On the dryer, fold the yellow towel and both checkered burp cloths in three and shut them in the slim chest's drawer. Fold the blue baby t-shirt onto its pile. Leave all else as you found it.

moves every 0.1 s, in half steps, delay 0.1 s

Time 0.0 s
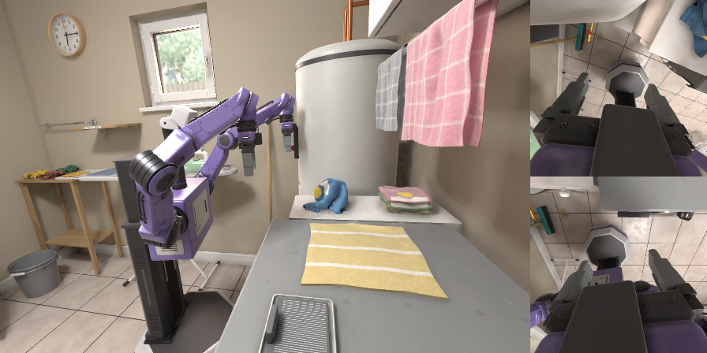C514 R486545444500600500496500400094e429529397 L526543538500600500496500400094e454528554

hold
R500498500 L500498500
R500490500e500490500 L500490500e500490500
R500480500e500480500 L500480500e500480500
R500466500e500466500 L500466500e500464500
R500454500e500454500 L500454500e500454500
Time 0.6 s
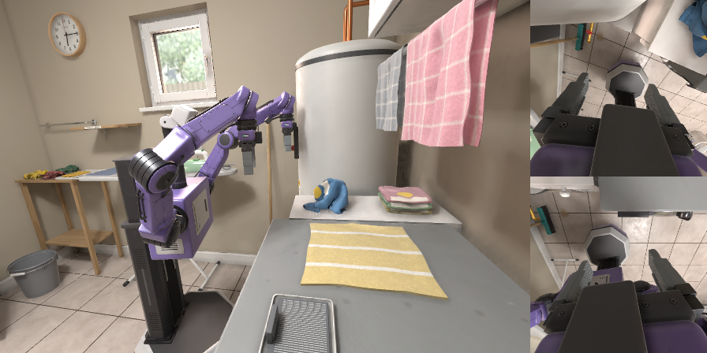C514 R486542444500600500496500400094e429527397 L526541538500600500496500400094e454526554

R500442500e499444502 L500440500e504448499
R500430500e496434507 L500430500e509448496
R500428500e496434507 L500428500e509446496
R500428500e496434507 L500428500e507446496
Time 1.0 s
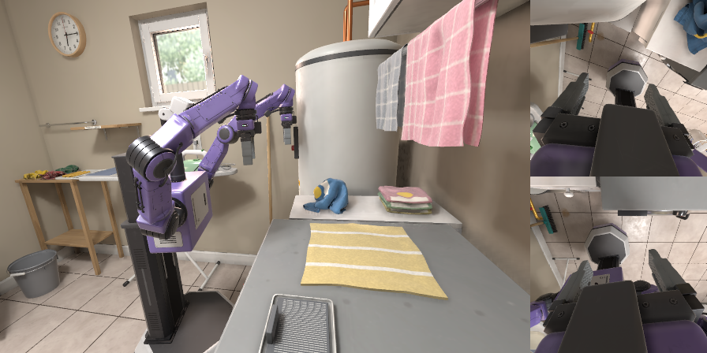C514 R486533444500600500496500400094e429518398 L526531538500600500496500400094e455518553

R498434501e499436504 L500434500e505442497
R498436499e499438502 L500436500e502440499
R500440500e501440498 L500440500e500438500
R500440500e500440500 L500440500e500438500
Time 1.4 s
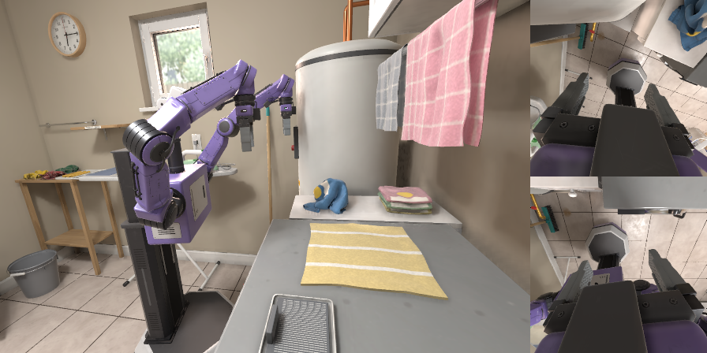C514 R486523444500600500496500400094e429509398 L526521538500600500496500400094e455510553

R500442500e501440498 L500442500e498438501
R500440500e500440500 L500440500e500440500
R500440500e500440500 L500440500e500440500
R500438500e499440502 L500438500e502440499
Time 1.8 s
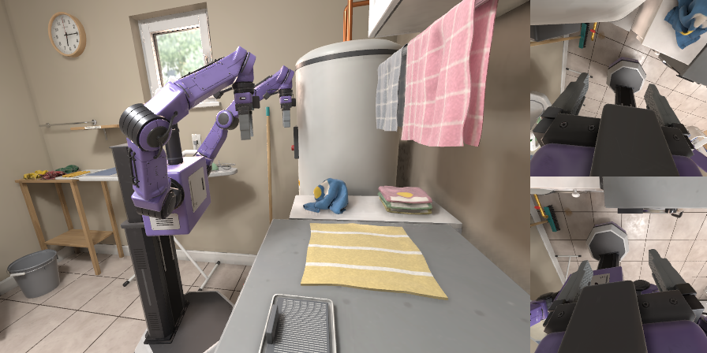C514 R486514444500600500496500400094e429500398 L526513538500600500496500400094e455500553

R500440500e500440500 L500440500e500440500
R500440500e500440500 L500440500e500440500
R500442500e501442498 L500442500e498438501
R500442500e501440498 L500440500e498438501
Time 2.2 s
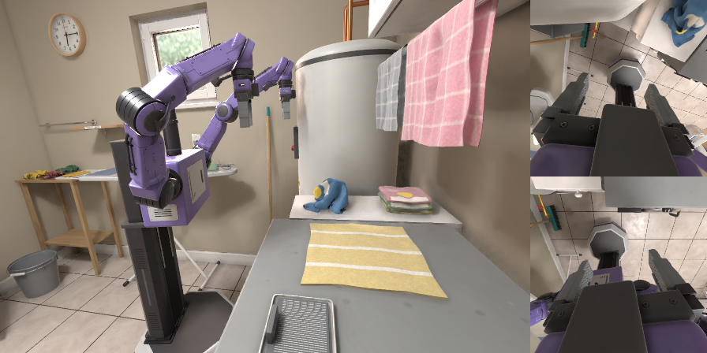C514 R486504444500600500496500400094e429491398 L526503537500600500496500400094e455492553

R499438502e500438500 L500438500e500438500
R499436502e499438502 L500436500e502440499
R498438501e500440500 L500438500e500440500
R498438499e500440500 L500438500e500440500
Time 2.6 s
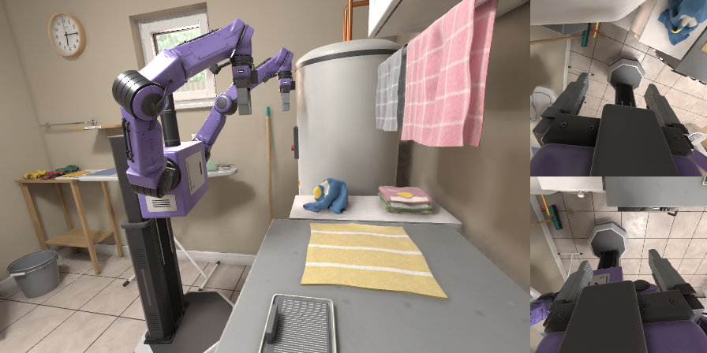C514 R486495445500600500496500400094e429482398 L526493538500600500496500400094e455482553

R500440500e501440498 L500440500e498438501
R500440500e501440498 L500440500e498436499
R500444500e501442496 L500444500e495434503
R500450500e503446490 L500450500e489432503
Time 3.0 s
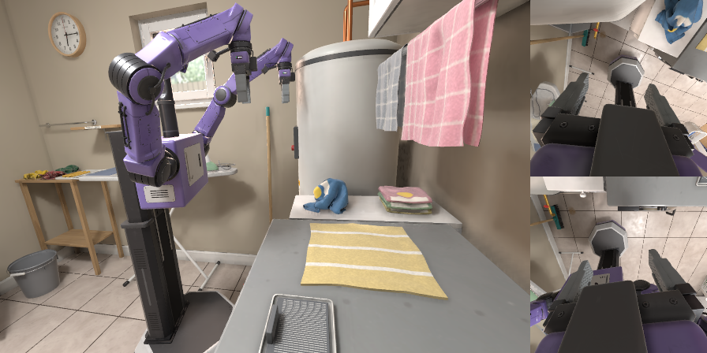C514 R486487445500600500496500400094e429473398 L526486538500600500496500400094e455473553

R500462500e503456490 L500460500e490442505
R500474500e504470493 L500474500e493460504
hold
hold
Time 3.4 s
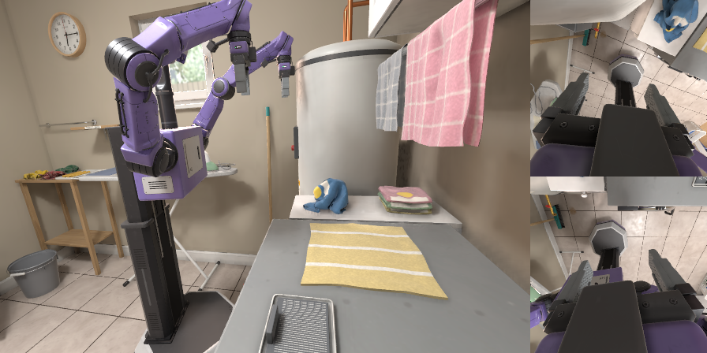C514 R486482444500600500496500400094e429467396 L526481537500600500496500400094e454466554

hold
hold
hold
R500498492498502491500
R504498485499504483500
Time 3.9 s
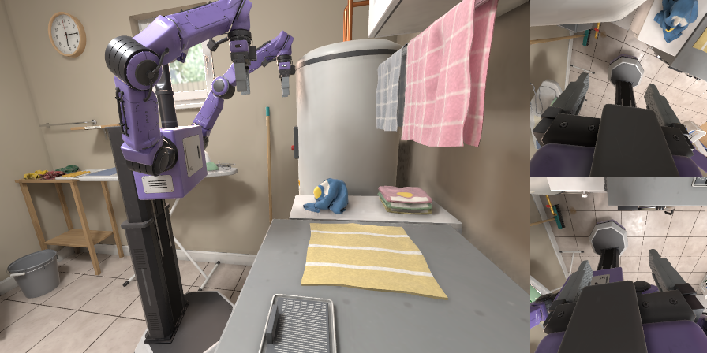C514 R486482444501600500496500400094e429467396 L526481538500600500496500400094e454465554

R507498477498508472500
R507498469495510465500 L498498499
R508496465495512461500
R509496461494512457500
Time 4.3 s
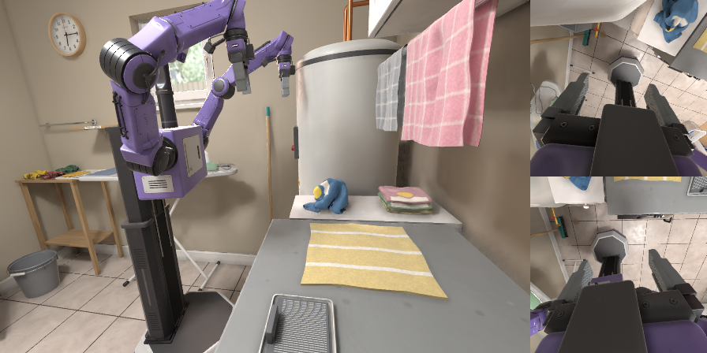C514 R487482441514599498492499400094e427471390 L526481538500600500496500400094e454465554

R510494459492514454500e484542447
R510494459493514452500e483544449
R510494459492514454500e485544452
R509494461494512457500e490546455
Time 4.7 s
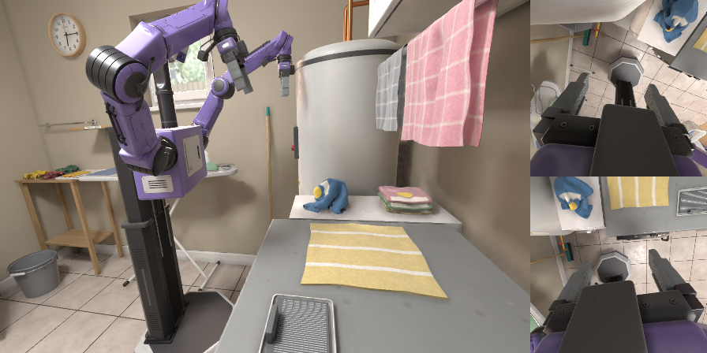C514 R488482435536593494485499401094e425477383 L526480538500600500496500400094e454466554

R508494465494510463500e497544462
R506494471495508467500e499538468
Re500526479
R503496490498504487500
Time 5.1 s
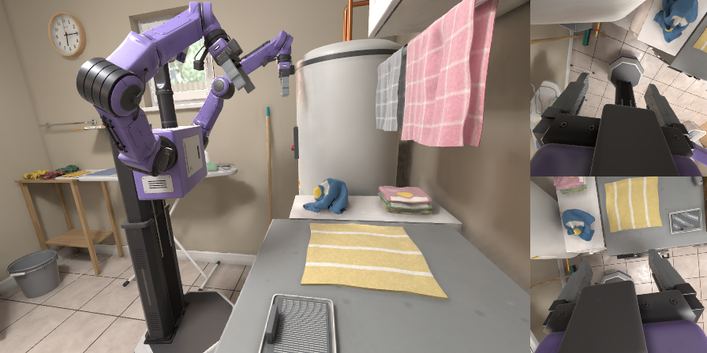C514 R490481430554583488480500402094e424483377 L526480537500600500496500400094e454465554

R501498496
hold
hold
hold
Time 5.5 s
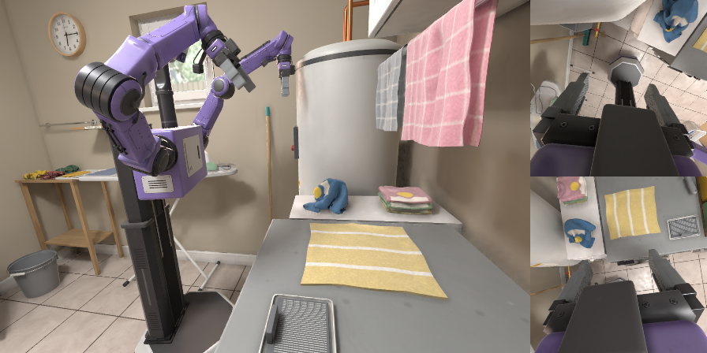C514 R490480429556582488479500402094e424484377 L526480538500600500496500400094e454465554

hold
B500500496
B500500489
B500500479
B500500470
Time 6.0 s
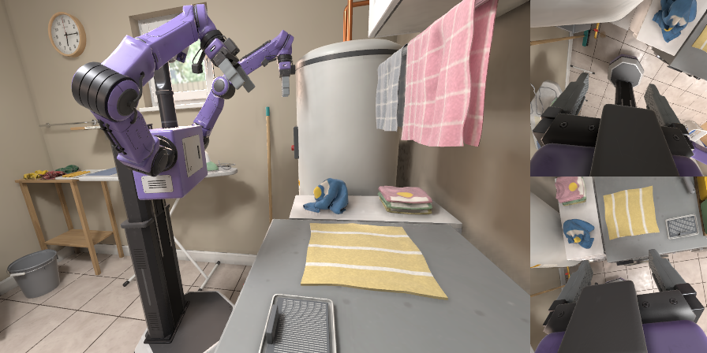C514 R488480427556582486476500403094e421484376 L527480534500600500494500400094e455465552

L499500496 B500500462
R497500497 B500500454
B500500447
L501500498 B500500440
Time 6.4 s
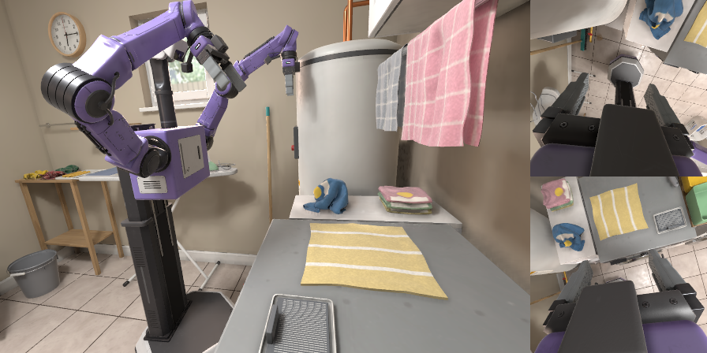C514 R477480414553582478463500407094e406484373 L531481515500600500480500402094e461465544

B500500434
B500500428
R499500498 L499498498 B500500423
B500500418
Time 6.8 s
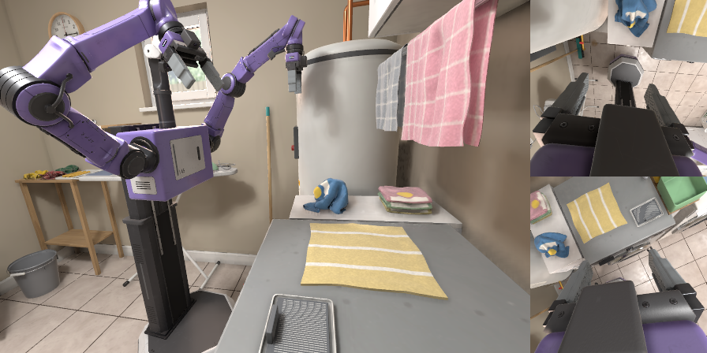C514 R459480398548582468445500417094e382484373 L532480486500600500460500408094e470466530

B500500414
B500500412
L498500499 B500500410
B500500409
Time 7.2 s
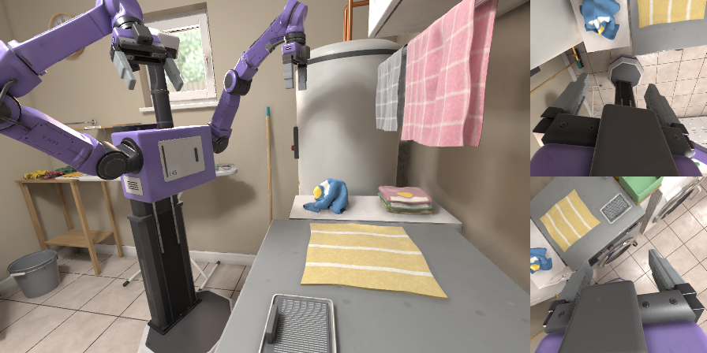C514 R433480385539582457426500433094e353484379 L525480453500600500439500421094e475466510

B500500409
B500500410
B500500412
B500500414
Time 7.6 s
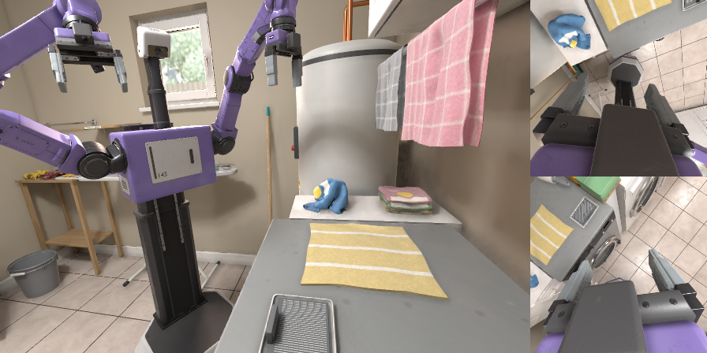C514 R408480379529582450413500450094e325484393 L512480425500600500423500436094e476466489

B500500417
B500500421
B500500427
B500500433
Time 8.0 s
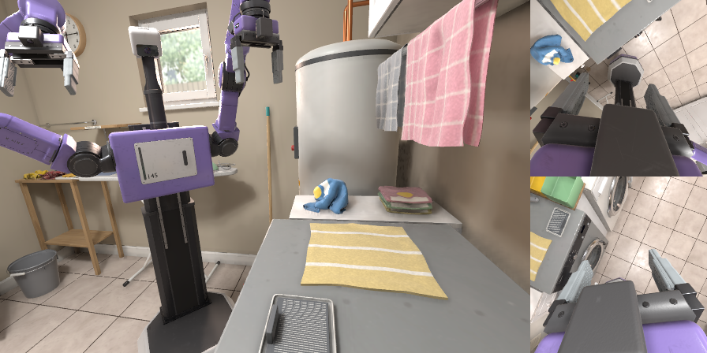C514 R379480379516582445404500473094e304484410 L491480398500600500410500456094e473466471

B500500439
L504500501 B500500445
B500500453
R502498501 B500500461
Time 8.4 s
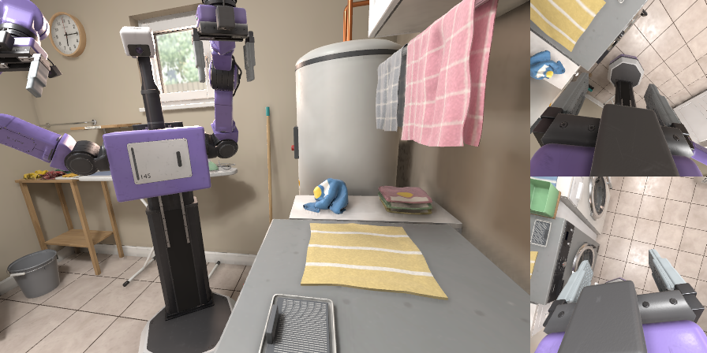C514 R363480382508582443401500486094e292484425 L478480386500600500405500469094e468466459

B500500469
L503500503 B500500477
R504500501 B500500486
R504500499 L503498503 B501500495
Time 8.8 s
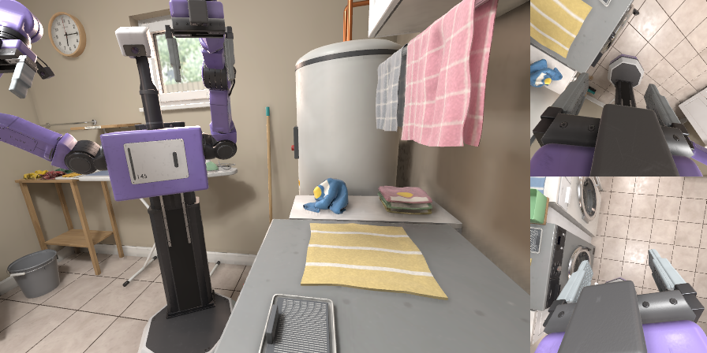C514 R356480384504582443400500493094e287484433 L470480381500600500403500475094e465465454

B508500500
B520500501
B535500500
B547500500
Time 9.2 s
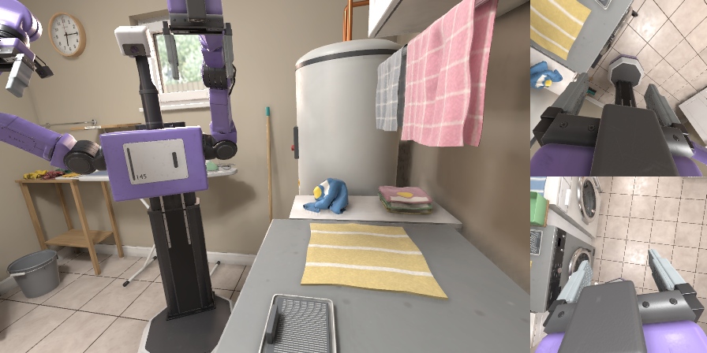C514 R358480377504581442400500493094e289483426 L472480373500600499403500475094e467465448

B557500500
B564500500
B568500500
B570500500
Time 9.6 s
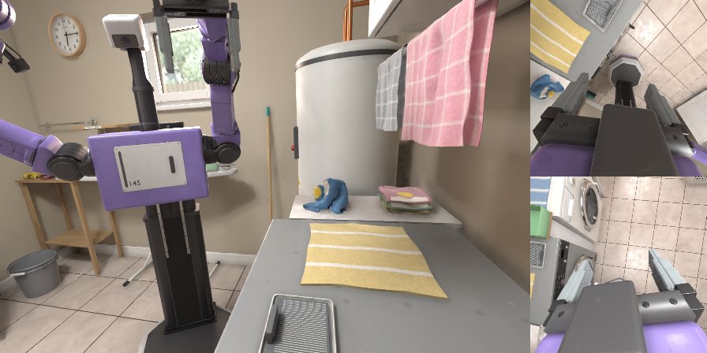C514 R365480351504582443400500493094e295483402 L479480347500600500403500475094e473465424

B568500500
B564500500
B557500500
B547500500
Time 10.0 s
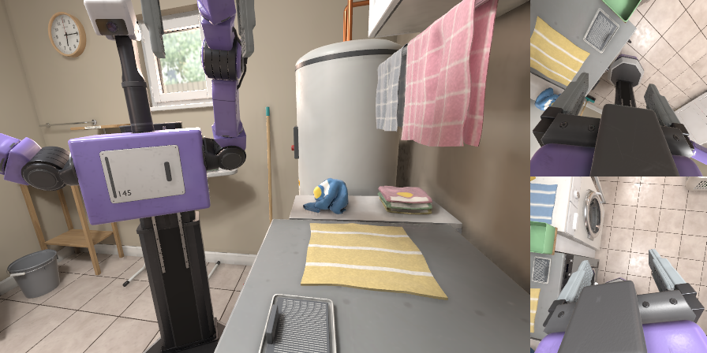C514 R370481328504582443400500493094e301483377 L484481324500600500403500475094e479465399

B535500500
B521500500
hold
B501500503
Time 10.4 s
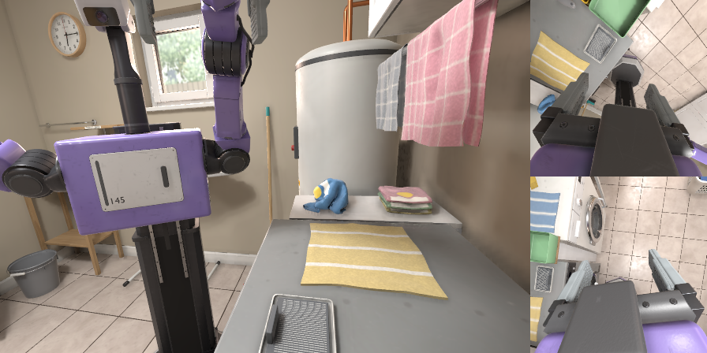C514 R373481319504582443400500493094e304483367 L487481315500600500403500475094e482465389

B500500509
B500500516
B500500523
L506504495 B500500529
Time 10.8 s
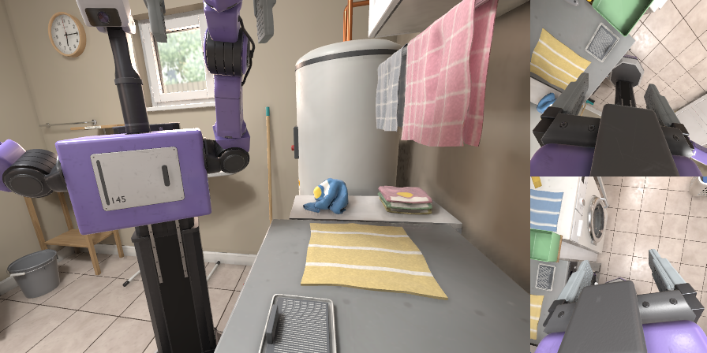C514 R376480318506582443401500489094e306483364 L491480319500600500404500472094e483465392

R502500501 B500500535
B500500541
L501498504 B500500547
R502500501 B500500552
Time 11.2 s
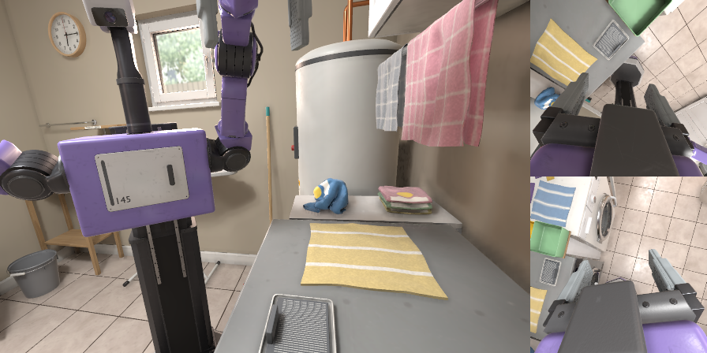C514 R391480315513582444403500477094e314483353 L504480330500600500408500460094e487465400

B500500557
B500500562
L501500502 B500500567
R501498502 B500500571
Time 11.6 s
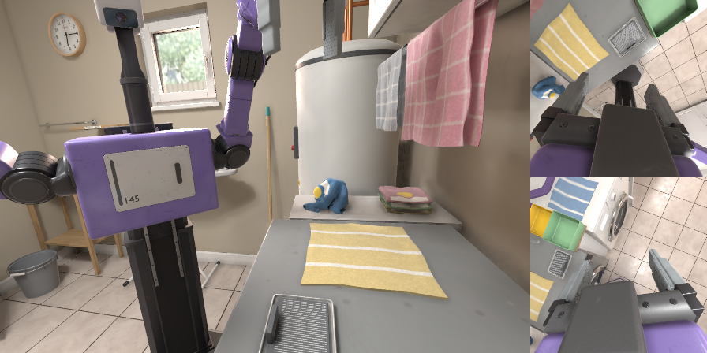C514 R409480313521582447407500462094e329483338 L519480345500600500415500447094e491465414

B500500575
B500500579
R502500501 B500500582
B500500585
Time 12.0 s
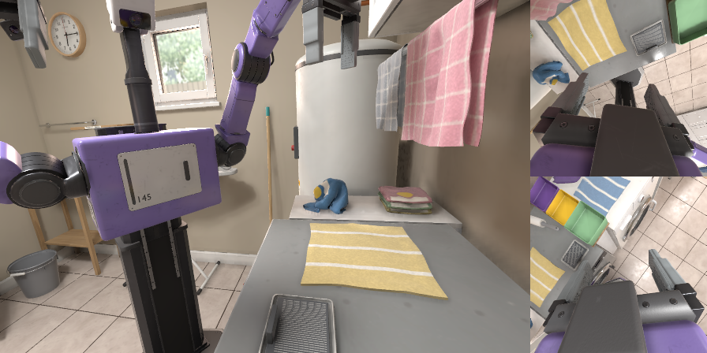C514 R434480316532582452418500443094e351483323 L535480371500600500429500430094e493465432

B500500587
B500500590
L499500502 B500500592
B500500593
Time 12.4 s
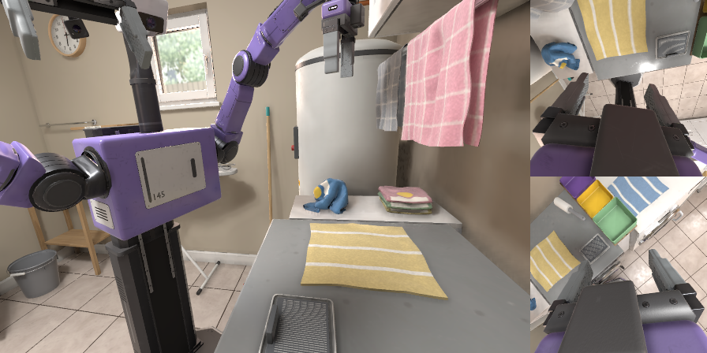C514 R465480327544582463436500423094e379483312 L546480408500600500451500413094e490465453

B500500593
L499498502 B500500594
L499498502 B500500594
B500500594
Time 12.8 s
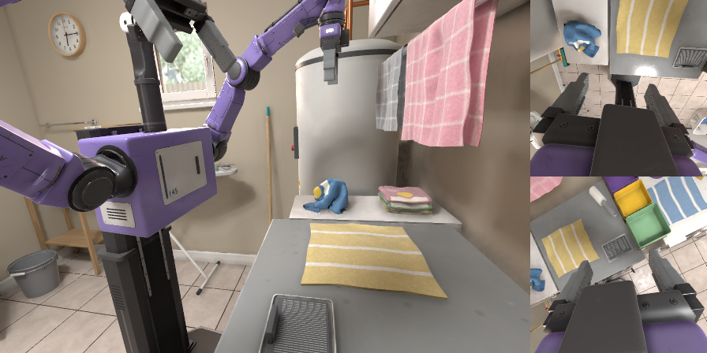C514 R487480343551582474456500410094e411483308 L548480439500600500472500404094e482465473

B500500593
B500500591
B500500589
B500500587
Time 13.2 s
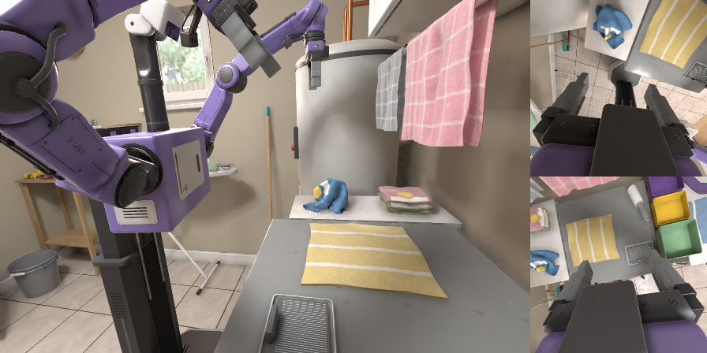C514 R507480365556582488479500402094e442483312 L542480474500600500497500400094e469465490

B500500585
B500500582
B500500578
B500500574
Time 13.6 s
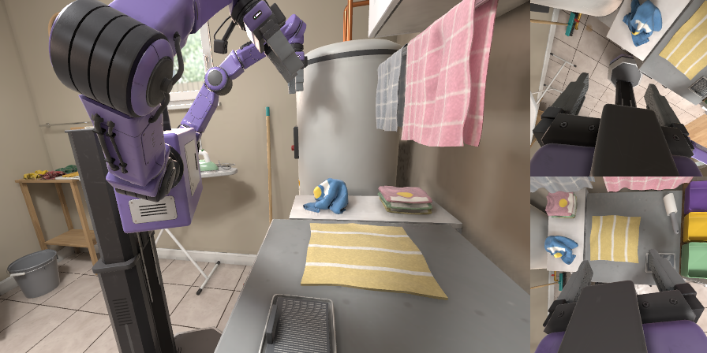C514 R520480392557582503505500400094e468483323 L526480506500600500522500403094e454465502

B500500569
L499500498 B500500565
B500500561
L501500498 B500500556
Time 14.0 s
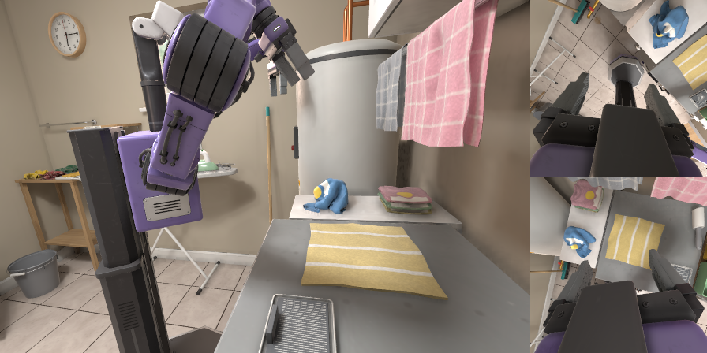C514 R526480412556582513523500403094e487483335 L511480526500600500539500408094e440465509

B500500550
R499500498 B500500544
B500500539
L501500498 B500500533
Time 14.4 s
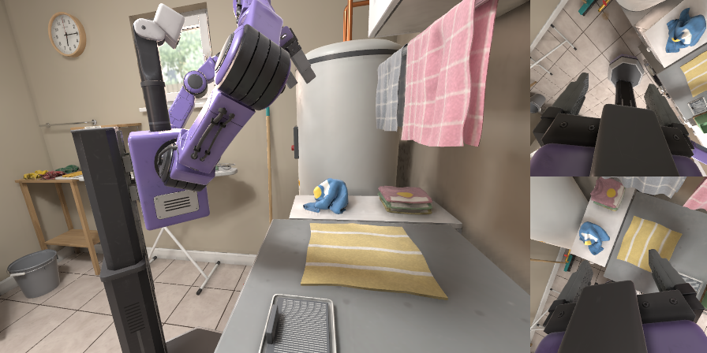C514 R527480425554582519533500406094e499483346 L500480536500600500549500413094e430465512

B500500527
L501500498 B500500520
B500500514
R501500498 L503500497 B500500508
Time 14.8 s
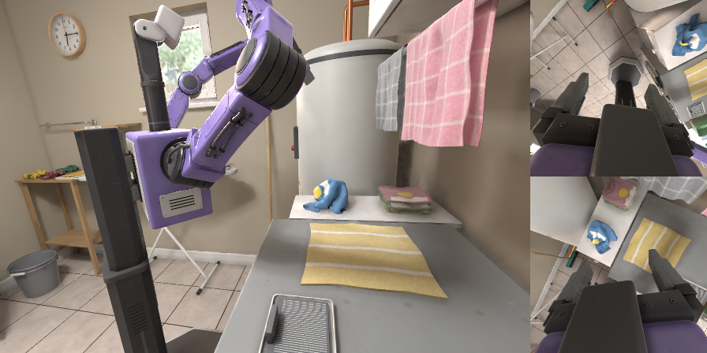C514 R527480432553582522539500408094e504483352 L494480542500600500554500416094e425465513

hold
hold
hold
hold
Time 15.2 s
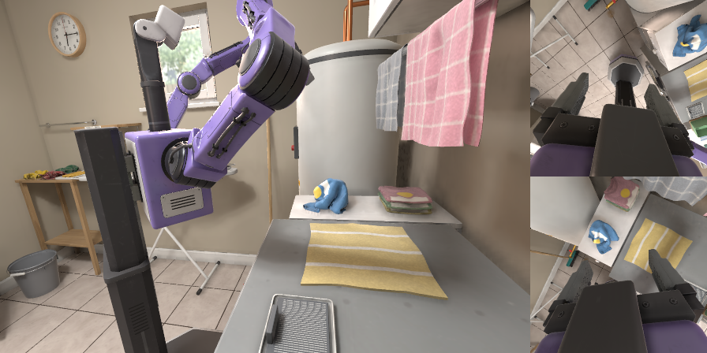C514 R527480433553582522539500408094e504483352 L493480542500600500555500416094e425465513

hold
R500496500 L500496500
R500484500e500484500 L500484500e500484500
R500466500e500466500 L500466500e500466500
R500446500e499448502 L500446500e502450501
R498430499e497434503 L498430499e510448503
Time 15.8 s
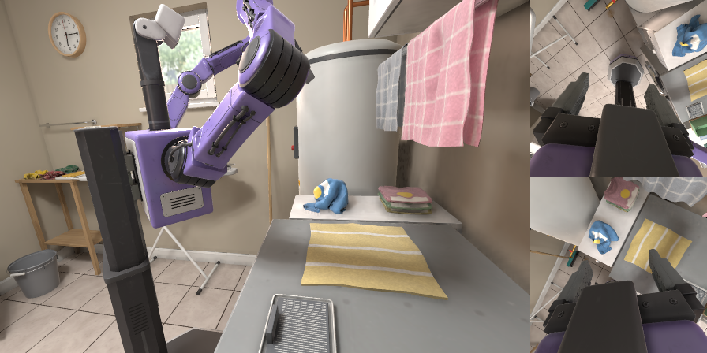C514 R527478433553582522539500408094e504480352 L494478542500600500555500416094e425462513

R498428499e497434503 L498428499e512448503
R500434500e498436501 L500434500e506446502
R500440500e500440500 L499440502e502442501
R500442500e500440500 L502440501e502442501
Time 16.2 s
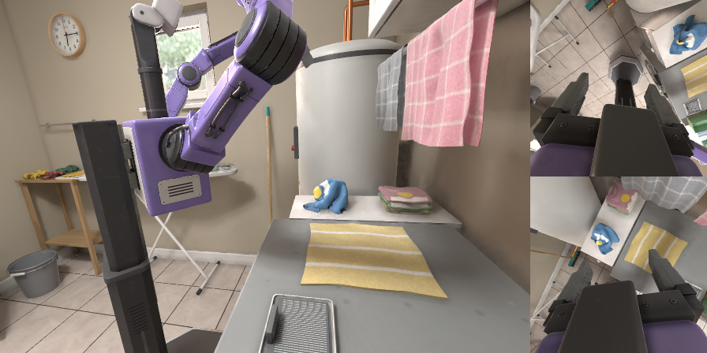C514 R527467433553582523539500408094e503470352 L493468542500600500555500416094e427454514

R500446500e502444499 L500446500e494436498
R500460500e503454497 L500458500e488440497
hold
hold
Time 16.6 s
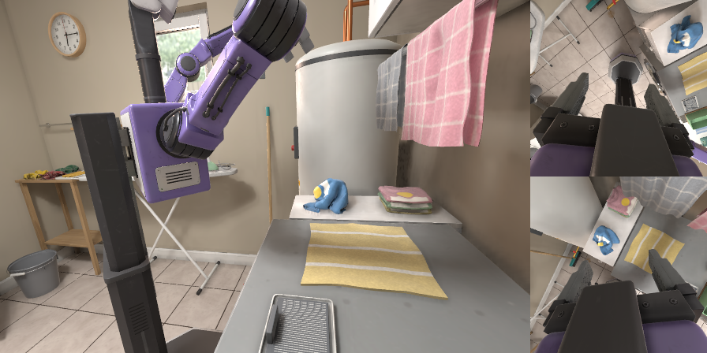C514 R527460433553582522539500408094e504463352 L493460542500600500555500416094e426445513

hold
hold
hold
hold
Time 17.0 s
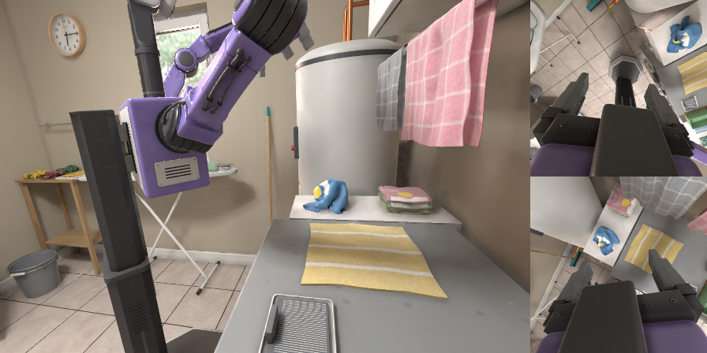C514 R527459433553582522539500408094e504462352 L494459542500600500555500416094e425444513

L498516493500502500500
L496534484501504498500
L495562474501508496500
L494582465502510494497
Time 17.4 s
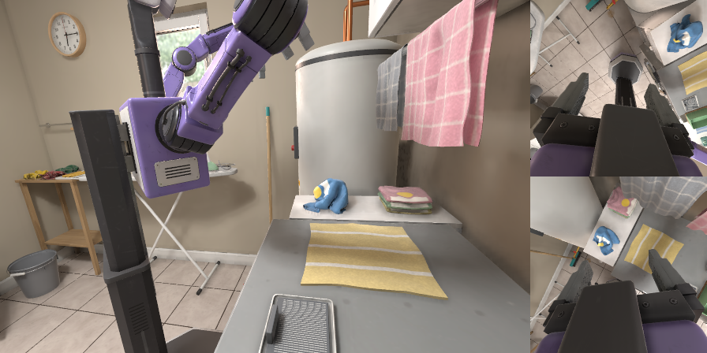C514 R527459433553582522539500408094e504462352 L493463540500600500554500416094e421442512

L493598460504512493500
L494606457504514493500
L494608457504514493500
L496608455502514492497
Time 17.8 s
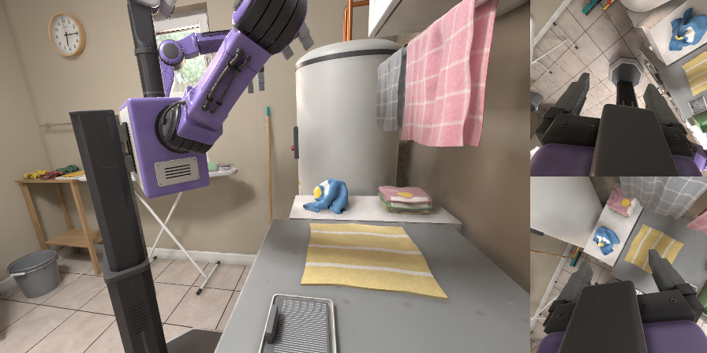C514 R527459433553582522539500408094e504462352 L492480533504600502547500412088e412436507

L496608457502514492500
L496608457502514492500
L496608457502514492500e474492495
L496610455502514492500e480496503
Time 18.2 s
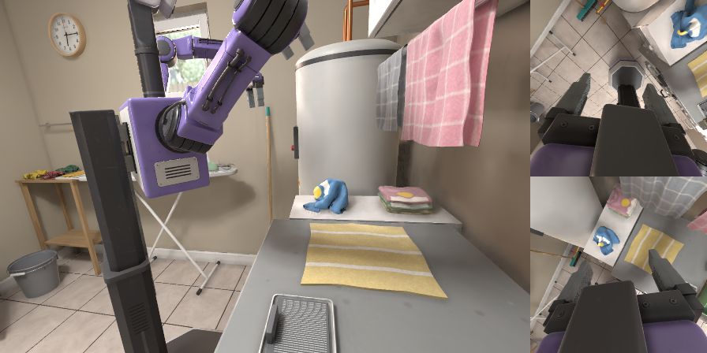C514 R527459433553582522539500408094e504462352 L492497527508600503541499409088e407435505

L496608455502514492500e486498504
L498610456502512492496e495500503
L498608458502512492500
L498610458502512492500
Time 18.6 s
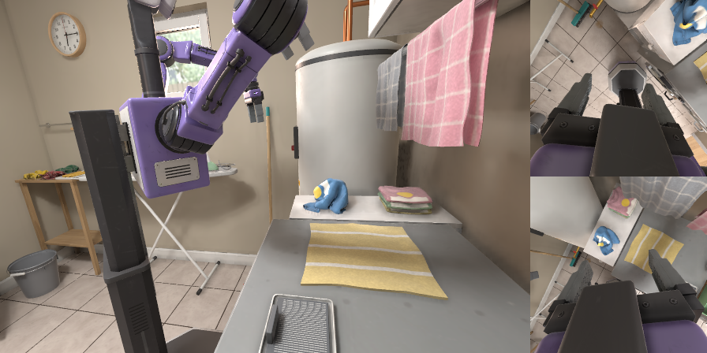C514 R527459433553582522539500408094e504462352 L492511521511599503536499407084e406435505

L498608458502514492500
L498608458502514492500
L500608458502514492500
L500610458502514492497
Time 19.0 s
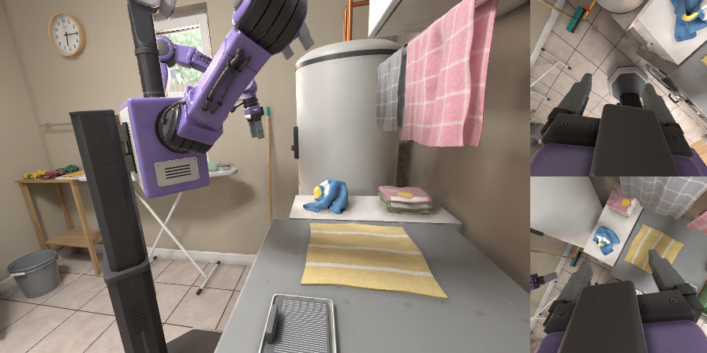C514 R527459433553582522539500408094e504462352 L492528515515599504529499404084e409435505

L502610459502514492500
L502608459502514492497
L502608459503516490500
L503608459502516486497
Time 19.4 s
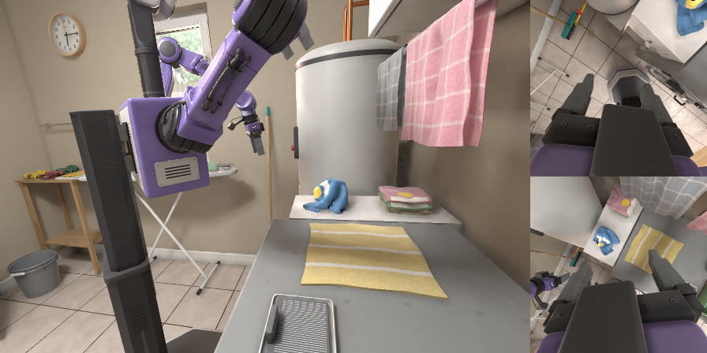C514 R527459433553582522539500408094e504462352 L492544509519598504522500402078e416437503

L506608458501520482500
L510608459500522477497
L514608458499524475500
L516602459499522475500
